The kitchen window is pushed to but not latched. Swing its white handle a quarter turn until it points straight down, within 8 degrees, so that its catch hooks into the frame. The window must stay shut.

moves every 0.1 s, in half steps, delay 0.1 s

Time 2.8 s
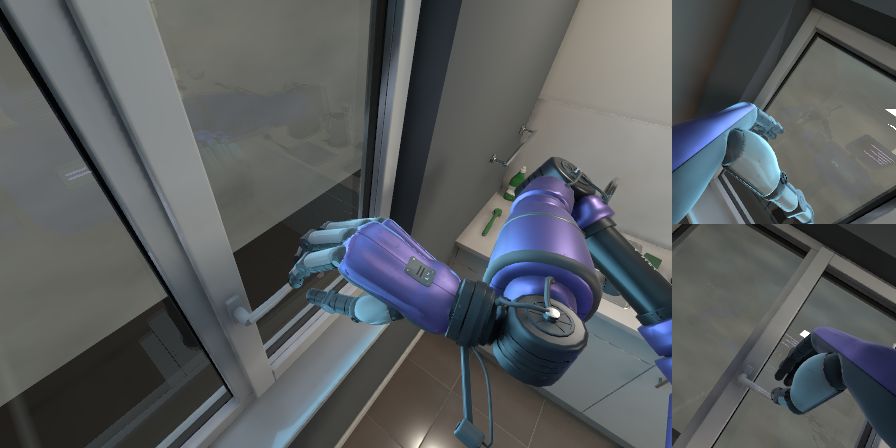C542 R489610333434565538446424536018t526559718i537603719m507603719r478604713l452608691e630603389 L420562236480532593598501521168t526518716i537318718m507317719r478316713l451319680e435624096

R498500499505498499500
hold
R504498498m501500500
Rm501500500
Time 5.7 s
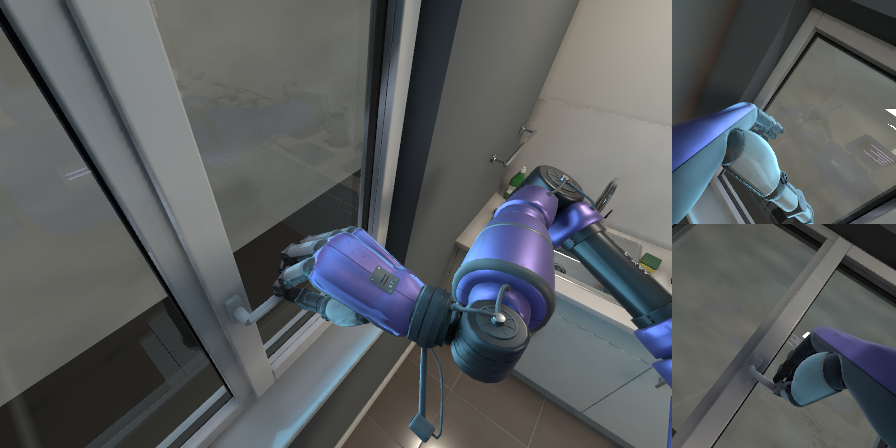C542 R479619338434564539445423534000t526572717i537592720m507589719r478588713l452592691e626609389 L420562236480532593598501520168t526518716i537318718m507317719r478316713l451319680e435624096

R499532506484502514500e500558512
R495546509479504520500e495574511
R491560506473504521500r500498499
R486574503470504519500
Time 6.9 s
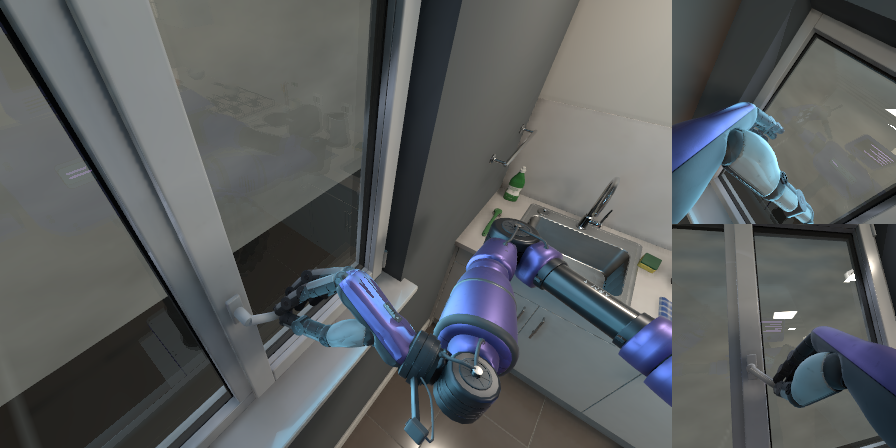C542 R477636335410540516486438578000t526572717i537592720m507595720r478589713l452592691e619648390 L421562236480532593598501521168t526518716i537318718m507317719r478316713l451319680e435624096

R457544471468500518500e467576470
R454542467468500518500e466576468
R453538466471500517500e465570465
R450534463471500517500e463568461
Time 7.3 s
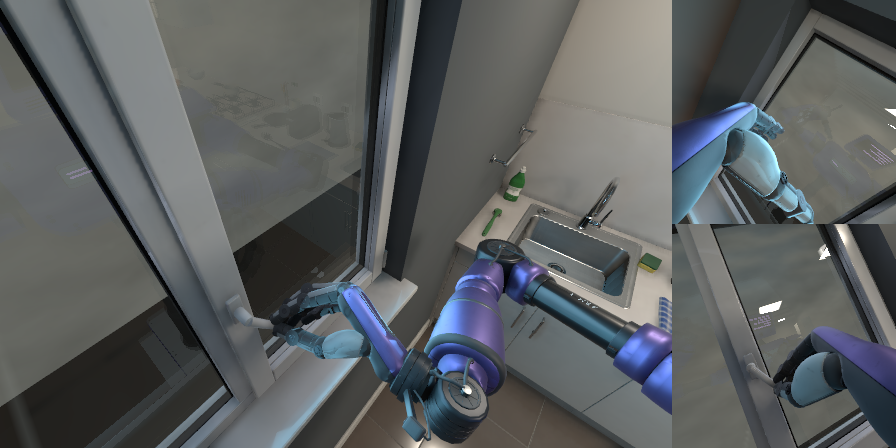C542 R474641332404528510497457590000t526572717i537592720m507595721r478588713l452592691e614663385 L422561237480532593598501520168t526518716i537318718m507317719r478316713l451319680e435624097

R448528462469500516500e461566457
R447524461469498516500
R448520459472498516500e465580446
R447516461475498515500e469592439
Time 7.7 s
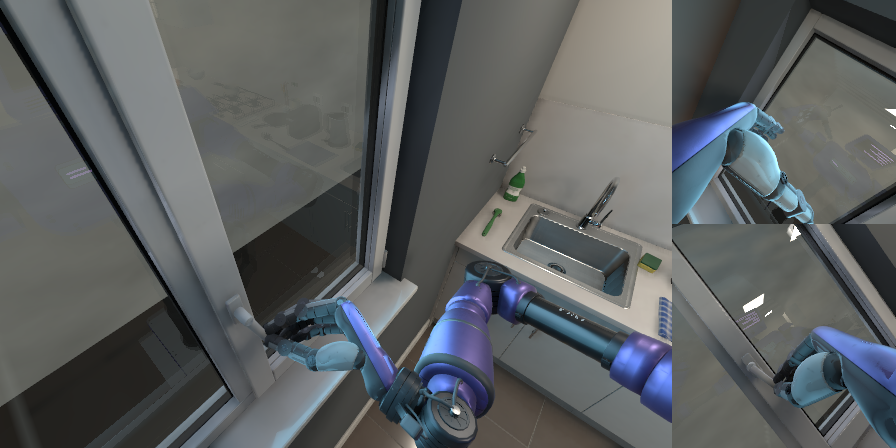C542 R470644328401514507503478598000t525572717i537592719m507594721r478587713l452592691e609677377 L421561237480532593598501521168t526518716i537318718m507317719r478316713l451319680e435624097

R448512462477496514500e474590435
R452508464481496512500e479580438
R456506468e482556449
R457502471e486532466
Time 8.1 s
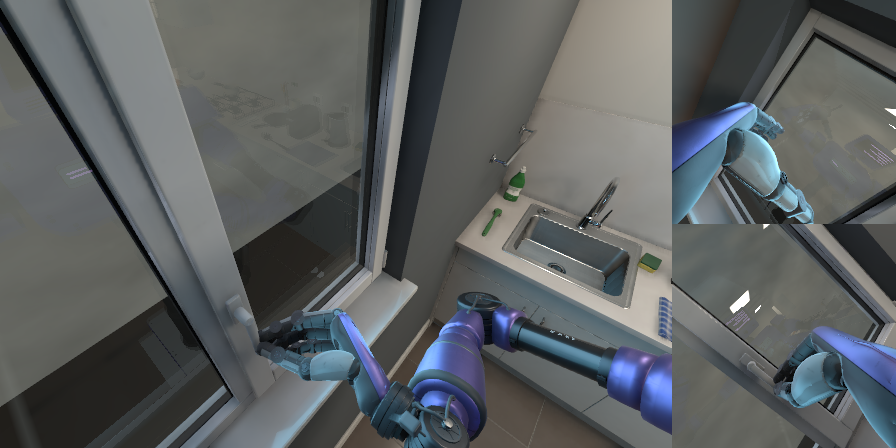C542 R468645325400504506506495600000t526572717i537592719m507594721r478587713l452592691e605698363 L421561237480532593598501520168t526518716i537318718m507317719r478316713l451319680e435624097

hold
R457502474501494498500
hold
hold
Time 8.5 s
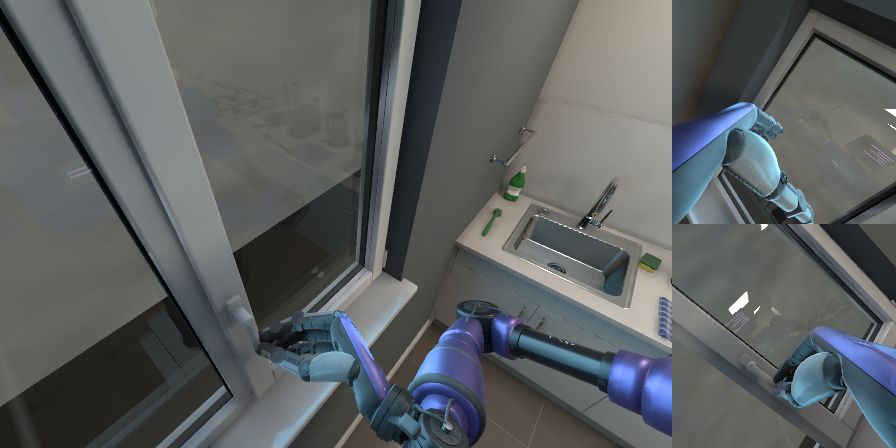C542 R468645325400503507507495600000t526572717i537592720m507595721r478587713l452592691e605701361 L422561237480532593598501520168t526518716i537318718m507317719r478316713l451319680e436624096

R468500476503494495500
R481500477504496493500
R505498480506500490500e497500498
R534496483511504486500i500496499m500496498e501520487
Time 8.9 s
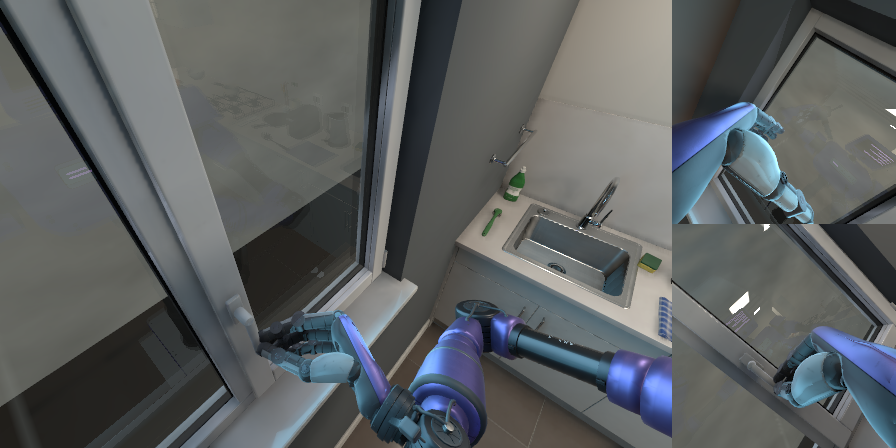C542 R468645324400506508507493599000t526573717i537594720m507595722r478587713l452592691e604700362 L420562237480532593598501521168t526518716i537318718m507317719r478316713l451319680e435624096

R564494483514508485500t500501500i500499499m500498499
R588492486514512485500t500495500i500506500m500509501r500509500l500509500
R597494484515514483500t500485501i500513500m500514500r501510499l500515500e502520485
R589498481515514483500t501493501i500503500m500504499r500509500l500508500e498522480
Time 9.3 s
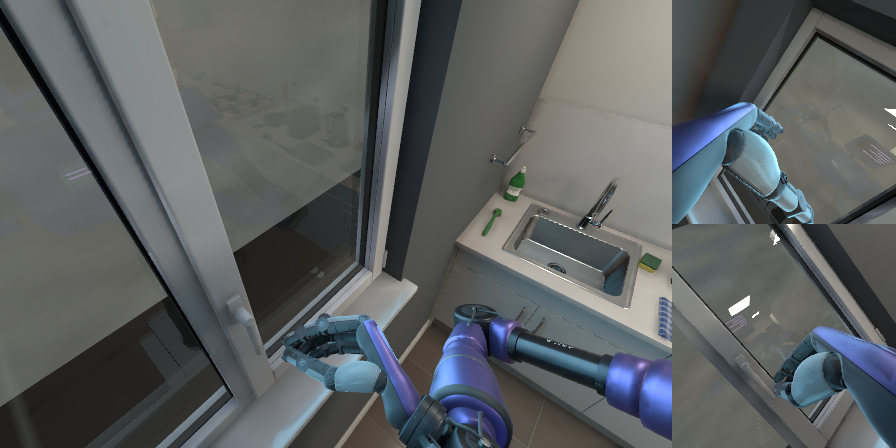C542 R486646321403519517513480597005t526568717i537598720m507600720r478594712l452600691e603704358 L421562236481532593598501520168t526518716i537318718m507317719r478316713l451319680e436624096

R572502478513514487500t501489501i500508500m500507499r500512501l500510500e498528476
R560502478512512488500t500486500i500512500m500512500r499518501l501512500e506566445
R560502478511510490500t500477500i499521500m500514499r500524500l500519500e514596415
R567504478511512490500t500473500i499523500m500521500r500526500l498526500e519602404
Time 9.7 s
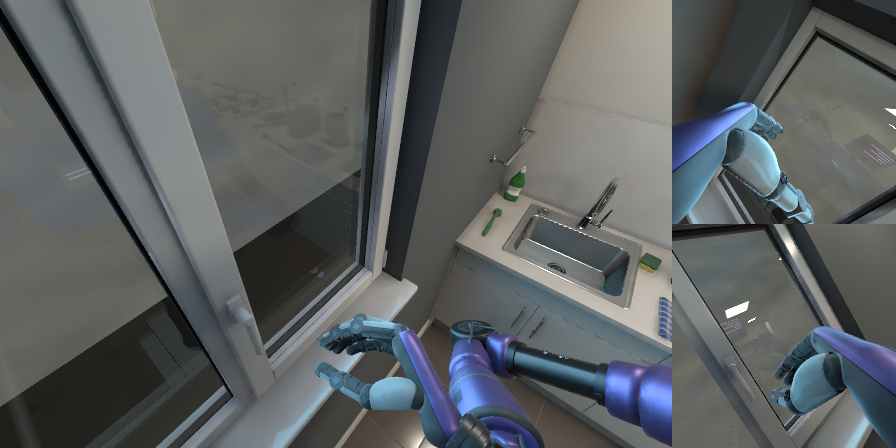C542 R501647318408528526517469594037t526549718i537613720m507612719r478614713l453616691e601715346 L420562236481532593598501520168t526518716i537318718m507317719r478316713l451319680e436624096

R569506479512514491500t500473500i500526500m500524500r501518500l499528500e522590406
R554506481509512494500t500474500i500525500m500531500r500523500l501523500e523566432
R533504488505508499500t500474500i500527500m500521501r500526500l501524499e522542460
R516502493t500480500i500522500m500522500r500527500l500519498e520524486
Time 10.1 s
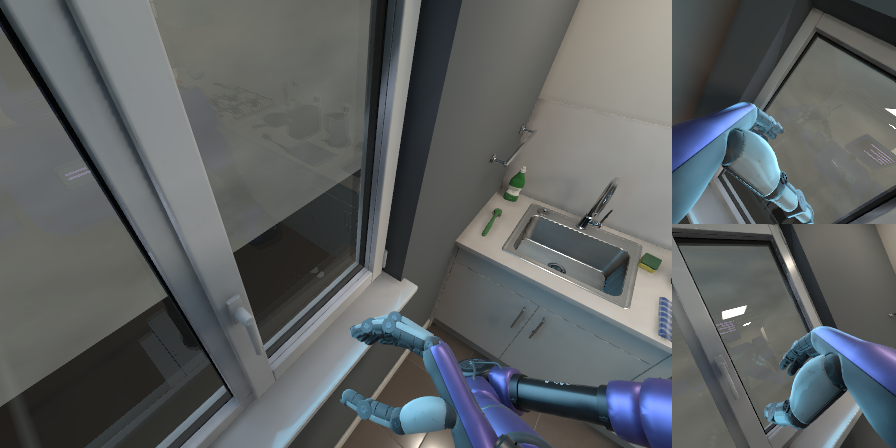C542 R513649315412532535522462590104t526515718i537646720m507645719r478645713l452650691e602728330 L420562236481532593598501520168t526518716i537318718m507317719r478316713l451319680e435624096

R507500497502502501500m500515500r500516500e518512502
Rl500505498
hold
hold
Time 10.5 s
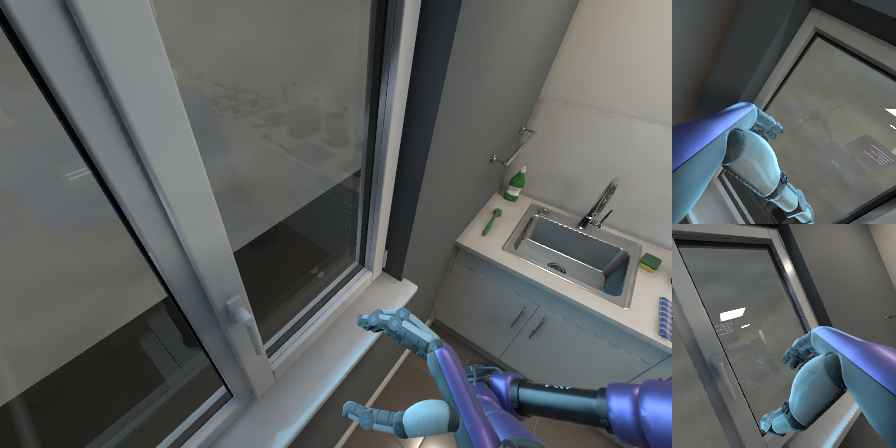C542 R513649315412531536522461589130t526503718i537660720m507660719r478661713l452661689e603729329 L420562236480532593598501520168t526518716i537318718m507317719r478316713l451319680e435624097

hold
hold
hold
hold
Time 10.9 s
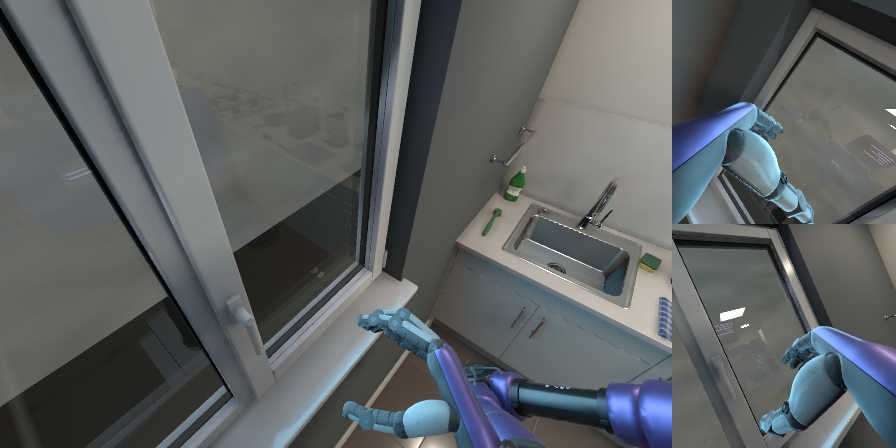C542 R513649315412531536522461589130t526503718i537660720m507660719r478661713l453660690e603729329 L420562236480532593598501520168t526518716i537318718m507317719r478316713l451319680e435624096

hold
hold
hold
hold
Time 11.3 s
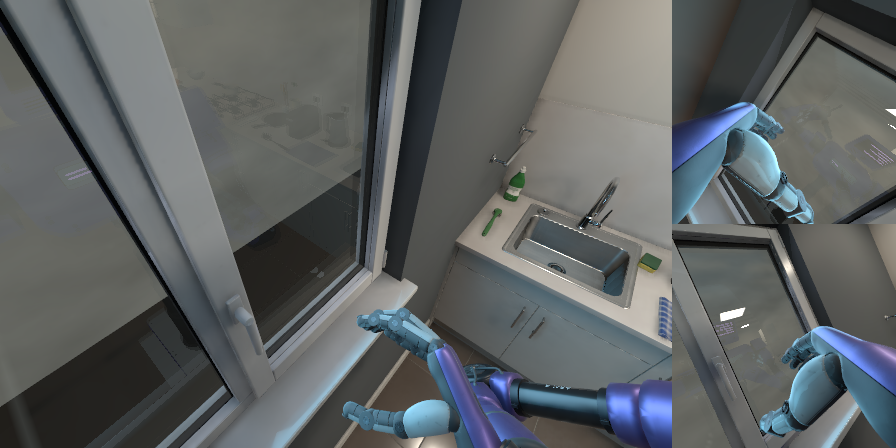C542 R513649315412531536522461589130t526503718i537660720m507660719r478661713l453660690e603729329 L420562236480532593598501520168t526518716i537318718m507317719r478316713l451319680e435624096

done
